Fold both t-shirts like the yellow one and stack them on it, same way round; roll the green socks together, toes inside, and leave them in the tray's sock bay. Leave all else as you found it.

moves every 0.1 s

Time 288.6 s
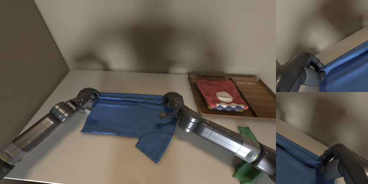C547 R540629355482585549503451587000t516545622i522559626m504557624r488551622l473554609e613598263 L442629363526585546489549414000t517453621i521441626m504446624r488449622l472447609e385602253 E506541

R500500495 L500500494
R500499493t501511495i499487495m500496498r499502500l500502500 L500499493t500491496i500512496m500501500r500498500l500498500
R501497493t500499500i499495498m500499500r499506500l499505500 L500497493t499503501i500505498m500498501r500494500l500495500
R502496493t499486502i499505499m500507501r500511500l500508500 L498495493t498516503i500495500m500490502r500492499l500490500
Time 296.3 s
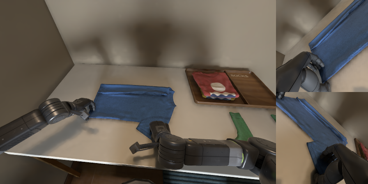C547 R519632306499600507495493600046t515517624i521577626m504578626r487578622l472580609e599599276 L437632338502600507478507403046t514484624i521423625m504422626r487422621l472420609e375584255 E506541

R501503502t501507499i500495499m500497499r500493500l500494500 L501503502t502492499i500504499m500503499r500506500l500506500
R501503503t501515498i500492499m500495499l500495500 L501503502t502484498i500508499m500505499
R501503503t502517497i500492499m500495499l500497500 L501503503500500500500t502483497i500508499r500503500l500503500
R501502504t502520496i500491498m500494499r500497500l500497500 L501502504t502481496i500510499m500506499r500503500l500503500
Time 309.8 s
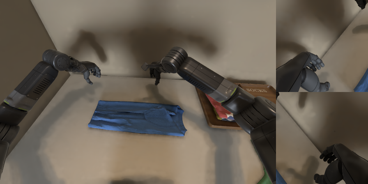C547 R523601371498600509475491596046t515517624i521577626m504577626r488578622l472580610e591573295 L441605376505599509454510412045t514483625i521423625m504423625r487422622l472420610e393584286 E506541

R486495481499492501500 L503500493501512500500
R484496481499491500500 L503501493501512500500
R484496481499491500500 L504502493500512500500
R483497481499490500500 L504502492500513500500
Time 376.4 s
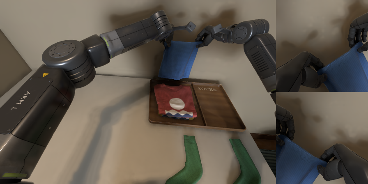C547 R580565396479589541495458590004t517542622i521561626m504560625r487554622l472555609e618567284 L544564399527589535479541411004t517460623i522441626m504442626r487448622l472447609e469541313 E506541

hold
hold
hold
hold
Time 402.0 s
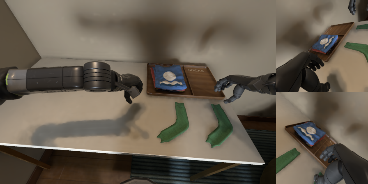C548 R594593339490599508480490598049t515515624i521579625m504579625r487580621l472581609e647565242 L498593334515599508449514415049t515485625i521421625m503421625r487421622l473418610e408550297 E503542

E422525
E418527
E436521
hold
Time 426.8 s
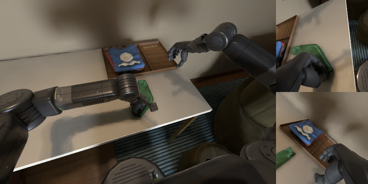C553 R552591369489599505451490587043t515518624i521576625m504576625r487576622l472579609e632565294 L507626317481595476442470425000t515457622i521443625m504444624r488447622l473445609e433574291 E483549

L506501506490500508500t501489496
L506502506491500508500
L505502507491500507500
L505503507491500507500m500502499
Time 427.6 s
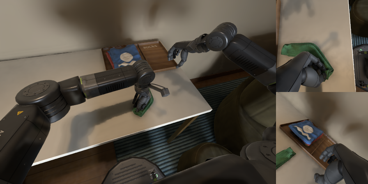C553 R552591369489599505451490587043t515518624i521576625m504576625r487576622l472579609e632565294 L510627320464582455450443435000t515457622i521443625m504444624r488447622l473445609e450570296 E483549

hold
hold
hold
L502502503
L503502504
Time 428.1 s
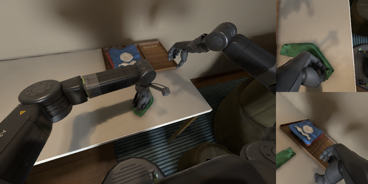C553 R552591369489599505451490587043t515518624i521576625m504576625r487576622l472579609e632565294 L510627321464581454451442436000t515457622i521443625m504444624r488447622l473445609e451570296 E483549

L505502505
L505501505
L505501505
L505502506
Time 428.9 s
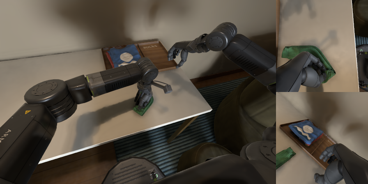C553 R552591369489599505451490587043t515518624i521576625m504576625r487576622l472579609e632565294 L512627324464581454451442436000t515457622i521443625m504444624r488447622l473445609e455570296 E483549

hold
hold
hold
hold
L503502504503500498500t501491497m500502500
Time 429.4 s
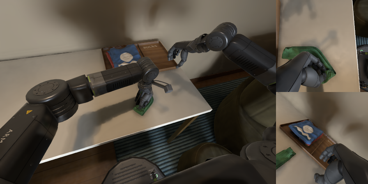C553 R552591369489599505451490587043t515518624i521576625m504576625r487576622l472579609e632565294 L513627324464581454450442435000t515457622i521443625m504444624r488447622l473445609e455570296 E483549

L505503506506500495500t500498499i500503499m500499500r500497500l500496500e464500497
L504504505509500493500t500507501i500498500m500496501r500493500l500493500
L503504503511500492500t500509502i500497501r500493500l500493500
L502504502512500491500t500513502i500493501m500493501r500492500l500492500
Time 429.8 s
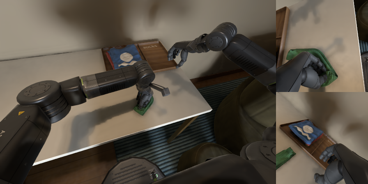C553 R552591369489599505451490587043t515518624i521576625m504576625r487576622l472579609e632565294 L514628326473590466445456429008t515464624i521441625m504441625r488440622l473438609e450571296 E483549

L502503501512500491500t500507501i500496500m500497500r500496500l500496500
L502503501511500491500t500506500i500495500m500495500r500495500l500495500
L502502501511500491500t500501500i500498500m500498500r500498500l500499500
L502502501512500491500t500504500i500495500m500495500r500495500l500496500
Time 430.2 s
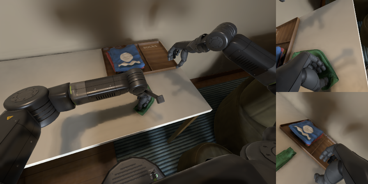C553 R552591369489599505451490587043t515518624i521576625m504576625r487576622l472579609e632565294 L515628327485597481441476423019t515471624i521436625m504436625r488435622l473433609e441574293 E483549

L502502501512500491500t500502500i500497500m500498500r500498500l500498500
L502502501512500491500t500505500i500495500m500495500r500495500l500495500
L501502501511500491500r500497500
L500502500511500491500
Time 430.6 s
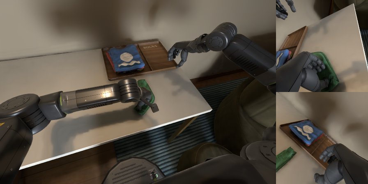C553 R552591369489599505451490587043t515518624i521576625m504576625r487576622l472579609e632565294 L515629327497600497439496421029t515475624i521431625m504431625r488430622l473429609e433579290 E483549

L500501499512500491500
L500500498512500491500
L500501498511501491500
L500501500507501494500
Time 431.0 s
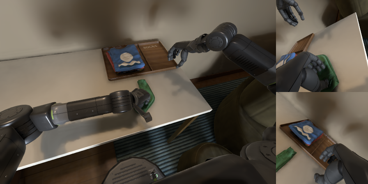C553 R552591369489599505451490587043t515518624i521576625m504576625r487576622l472579609e632565294 L515628327510599513439516422030t515476624i521431625m504430625r488430622l473428609e426585284 E483549

hold
hold
hold
hold
hold
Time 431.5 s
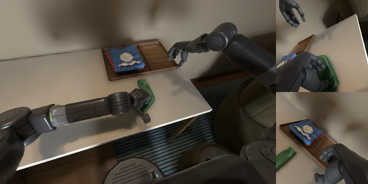C553 R552591369489599505451490587043t515518624i521576625m504576625r487576622l472579609e632565294 L515628327511598514439518423030t515476624i521431625m504430625r488430622l473428609e425586283 E483549

L501499500499499501500
L501495500497499503500e479487495
L502493500496500503500
L501492500496501503500
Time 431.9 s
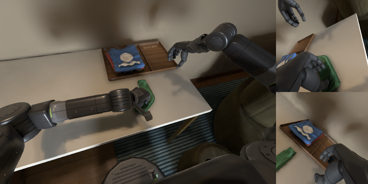C553 R552591369489599505451490587043t515518624i521576625m504576625r487576622l472579609e632565294 L515626327508599510439513422030t515476624i521431625m504430625r488430622l473428609e426583285 E483549

L500493499496500503500
L500493499496500503500
L501497499
L501499500499500501500
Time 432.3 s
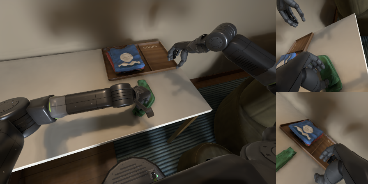C553 R552591369489599505451490587043t515518624i521576625m504576625r487576622l472579609e632565294 L514623326504600506439507421030t515476624i521431625m504430625r488430622l473428609e427579287 E483549

hold
hold
hold
L499500498r500499500l500499500
L497499494499500501500t500501500i500499500m500499500
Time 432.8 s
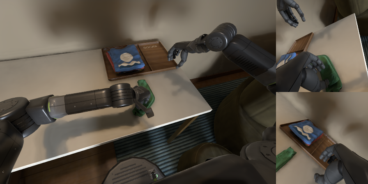C553 R552591369489599505451490587043t515518624i521576625m504576625r487576622l472579609e632565294 L514623325504600506439507421030t515476624i521431625m504430625r488430622l473428609e427579287 E483549

L495498492l500499500
L495497491t500502500i500498500m500498500r500499500l500498500
L494498490499500501500
L494498490t500502500r500498500
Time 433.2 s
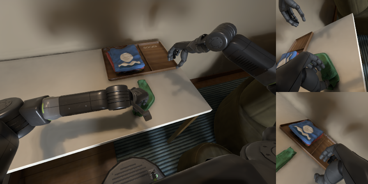C553 R552591369489599505451490587043t515518624i521576625m504576625r487576622l472579609e632565294 L511621321503600505439505421034t515478624i521429625m504428625r488429622l472426609e424578286 E483549

L493499490499500501500i500499500l500499500
L493499489498500501500i500499500m500499500r500498500l500499500
L493500488t500501500i500499500l500499500
L493501488t500502500i500498500m500498500r500499500l500498500
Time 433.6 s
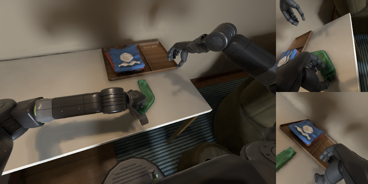C553 R552591369489599505451490587043t515518624i521576625m504576625r487576622l472579609e632565294 L507620317502600503439504421036t515479624i521428625m504427625r488426622l472425609e421578285 E483549

L492503488499500501500
L491503487498500502500r500499500
L491504487e466495480
L492504488498500501500
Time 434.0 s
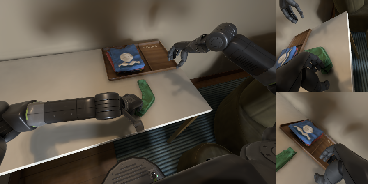C553 R553591369489599505451490587043t515518624i521576625m504576625r487576622l472579609e632565294 L504621311500600502439502421039t515480624i521426625m504426625r487426622l472424609e417577282 E483549

L492506489
L493508490
L495514492
L497517494
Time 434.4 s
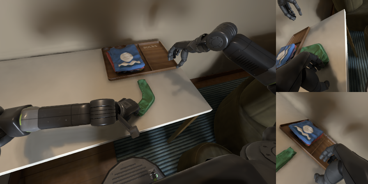C553 R553591369489599505451490587043t515518624i521576625m504576625r487576622l472579609e632565294 L500624307500600501439501421039t515480624i521426625m504426625r487425622l472424609e414579280 E483549

L499517498
L501515501
L503510504
L505505505
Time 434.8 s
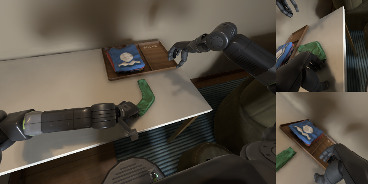C553 R553591369489599505451490587043t515518624i521576625m504576625r487576622l472579609e632565294 L500629307500600501439500421039t515480624i521426625m504426625r487425622l472424609e413582278 E483549

L507502508501500500500
L509501509501500499500
L508499509502500498500
L507498508503500497500
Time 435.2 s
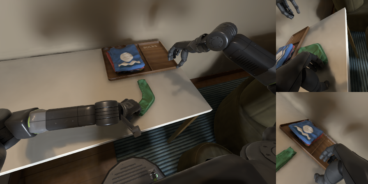C553 R553591369489599505451490587043t515518624i521576625m504576625r487576622l472579609e632565294 L503628311502600503439503421039t515480624i521426625m504426625r487425622l472424609e415582279 E483549

L506497507505500497500
L506497506506500496500
L505497506506500496500
L505498506505500496500
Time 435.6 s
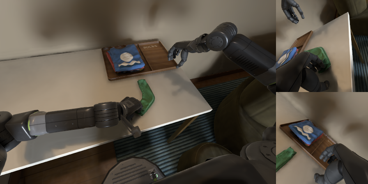C553 R553591369489599505451490587043t515518624i521576625m504576625r487576622l472579609e632565294 L505626313507599510439512422039t515480624i521426625m504426625r487425622l472424609e415584278 E483549

L506498506504500497500
L506500505503500497500
L506501506503500498500
L505503506
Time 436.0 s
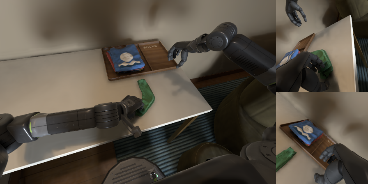C553 R553591369489599505451490587043t515518624i521576625m504576625r487576622l472579609e632565294 L507626316511598515440518422039t515480624i521426625m504426625r487425622l472424609e415586277 E483549

L505503505501500499500
L504504504501500499500
L504504504
L503504503
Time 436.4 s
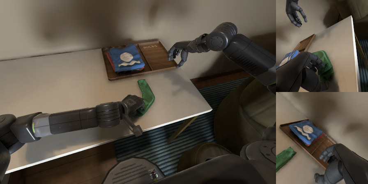C553 R553591369489599505451490587043t515518624i521576625m504576625r487576622l472579609e632565294 L508626317512598516440519423039t515480624i521426625m504426625r487425622l472424609e416587277 E483549

L503505503
L503505502499500501500
L503505502
L502505502498500501500e479493488
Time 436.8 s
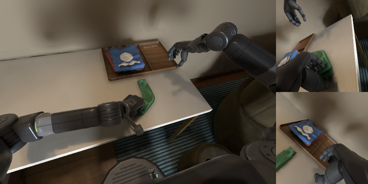C553 R553591369489599505451490587043t515518624i521576625m504576625r487576622l472579609e632565294 L509628318511598515439518422039t515480624i521426625m504426625r487425622l472424609e417587278 E483549

L502506501498500501500e479493488
L502505501
L502504501499500501500
L501503501
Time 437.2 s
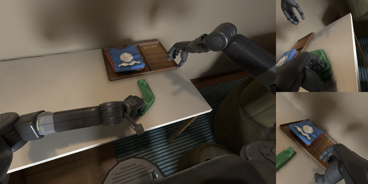C553 R552591369489599505451490587043t515518624i521576625m504576625r487576622l472579609e632565294 L509629318510599513439516422039t515480624i521426625m504426625r487425622l472424609e418586279 E483549

hold
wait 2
L501500499506500496500
L500498499511500492500t500502500i500499500m500499500r500499500l500499500
L499498497514500489500
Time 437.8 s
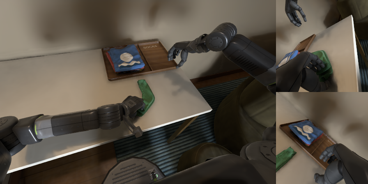C553 R552591369489599505451490587043t515518624i521576625m504576625r487576622l472579609e632565294 L509629318515597520440524424039t515481624i521426625m504426625r487425622l472423609e416590275 E483549

L499498498513500490500t500503500i500497500m500497500r500497500l500497500
L501499499509500493500t500504500i500495500m500495500r500495500l500495500
L503499502t500502500i500498500m500497500r500497500l500497500
L505500505500500500500t500507500i500494500m500494500r500494500l500496500
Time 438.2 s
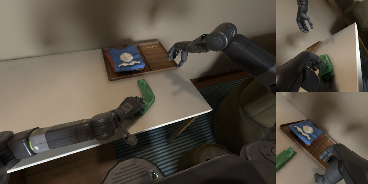C553 R553591369489599505451490587043t515518624i521576625m504576625r487576622l472579609e632565294 L509627318524592532443540428047t515484624i521422625m504422625r487421622l472419609e413596268 E483549

L506501507496500503500t500502500i500498500m500498500r500498500l500498500
L505504506491500507500t501505500i500495500m500496500r500496500l500495500
L504506505488500509500t501502500i500498500l500497500
L504507504487500510500
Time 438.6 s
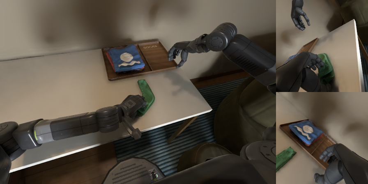C553 R553591369489599505451490587043t515518624i521576625m504576625r487576622l472579609e632565294 L510628320517596522441528424056t515489624i521417625m504417625r487417622l472414609e416591275 E483549

L504506503488500510500t500501500e491476509
L503506503489500509500e490479506
L502506502491500507500e487485501
Le482492494
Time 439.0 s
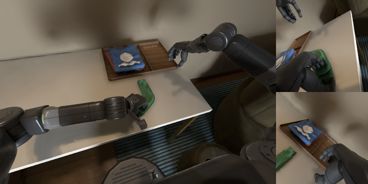C553 R552591369489599505451490587043t515518624i521576625m504576625r487576622l472579609e632565294 L510630320505600507439509422057t515489624i521417625m504417625r487416622l472414609e422584282 E483549

L501503501
hold
hold
Lm501500500
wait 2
Lt499501500i499500500m500500501
Lt500498500i500501500r500505500l500505500
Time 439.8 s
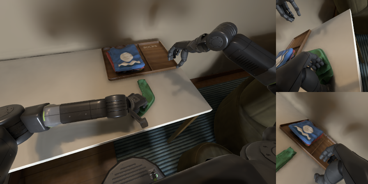C553 R552591369489599505451490587043t515518624i521576625m504576625r487576622l472579609e632565294 L510630320504600506439508421057t515489624i521417625m504416625r487416622l472414609e422583283 E483549

L502502502t500492500i500504500m500502500r500506500l500506500
L503502503t500487499i500507500m500503499
L504502504t501482498i500509499m500505499r500503500l500502500
L504501503t501488498i500508499m500506499r500504500l500504500
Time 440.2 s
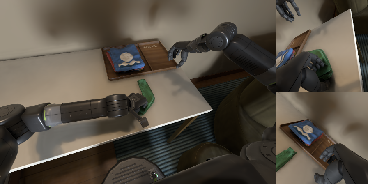C553 R552591369489599505451490587043t515518624i521576625m504576625r487576622l472579609e632565294 L511630321504600506438508422041t516477624i521423625m504420625r487422622l472420609e423583283 E483549

L504501503t501489498i500509499m500507500r500506500l500506500
L503502503t499507502i500501501m500503501r500503500l500503500
L503502503501500499500t499507502i500498501m500499501r500502500l500502500
L503502503t499500501i500501500m499500500r500504500l500504500
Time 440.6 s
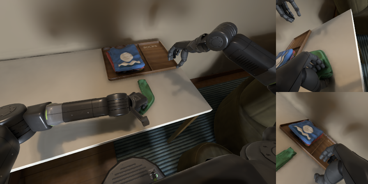C553 R552591369489599505451490587043t515518624i521576625m504576625r487576622l472579609e632565294 L511630322505600507439508422034t515476624i521427625m504425625r487427622l472425609e423583284 E483549

L503502502t500502500i500501500m500502500r500501500l500501500
L503502503t499500500i500503500m500505500r500502500l500502500
L503502503t500502500
Lt500499500i499500500m500499500r500503500l500503500
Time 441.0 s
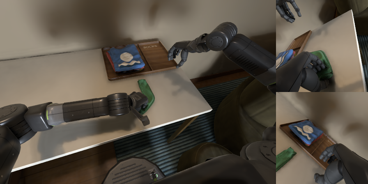C553 R552591369489599505451490587043t515518624i521576625m504576625r487576622l472579609e632565294 L512630323505600507439509422031t515476624i521430625m504428625r487429622l472427609e424583284 E483549

L502502501t500494499i500502500m500500499r500504500l500504500
Lt500500501i500501500m500502500r500500499l501500500
Lt500498500m500501501r500502500l500502500
Lt500503500i500499500m500502501r500498500l500498500
Lt500502500m500502500
hold
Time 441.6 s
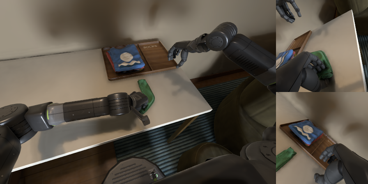C553 R552591369489599505451490587043t515518624i521576625m504576625r487576622l472579609e632565294 L512630323505600507439509422029t515474624i521431625m504429625r487432622l472430609e424583284 E483549

Lm500502500
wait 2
L502501502499500501500t500498500i500502500m500502500r500502500l500502500
L503501502498500502500t500495499i500501500r500506500l500506500
L504501503497500502500t500498500i500501500m500502500r500502500l500502500
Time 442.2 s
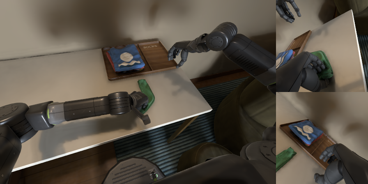C553 R552591369489599505451490587043t515518624i521576625m504576625r487576622l472579609e632565294 L513629323504600506438508422027t515474624i521432625m504432625r487433622l472431609e425582285 E483549

L503501503496500503500t500496500i500504500m500505500r500504500l500503500
L503500504496500504500m500504500r500502500l500502500
L504500504495500504500t500496500i500504500m500505500r500504500l500504500
L504501504494499505500t500499500i501500500m500501500r500504500l500505500
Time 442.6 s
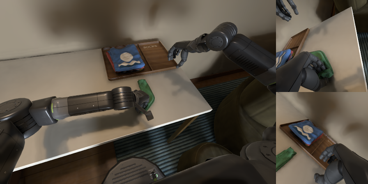C553 R552591369489599505451490587043t515518624i521576625m504576625r487576622l472579609e632565294 L513629324500600500438500421019t515470624i521436625m504437625r487437622l472434609e428580287 E483549

L504501504494500505500t500495499i500502500m500502500r500505500l500505500
L504501504494500505500t500498500m500503500r500502500l500502500
L504501504494500504500t500496500i500504500m500505500r500503500l500503500
L503501504496500503500i500504501m500505500
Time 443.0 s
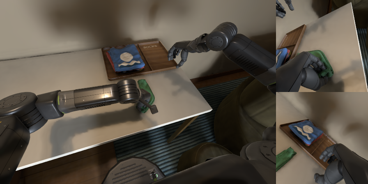C553 R552591369489599505451490587043t515518624i521576625m504576625r487576622l472579609e632565294 L514629325493599492439490422013t515467624i521439625m504440626r487441622l472439609e433577290 E483549

L503502503497500502500t500496500i500504500m500506500r500505500l500505500
L503502503t500496500i500505500m500506500r500506500l500506500
L503502503t500495500i500506500m500506500r500506500l500506500
L503502503t500495500i500505500m500506499r500506500l501506500
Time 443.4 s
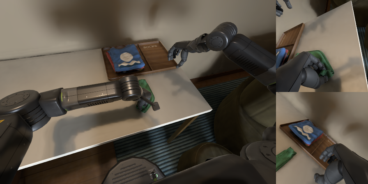C553 R552591369489599505451490587043t515518624i521576625m504576625r487576622l472579609e632565294 L514629326492599489439486422005t515465625i521444626m504446626r487447622l472445610e434576291 E483549

Lt500493499i500507499m500507499r500506499l501506500
Lt500497499i500507499m500507499
Li500507499
Lt500492498i499503499m500503498r500501500
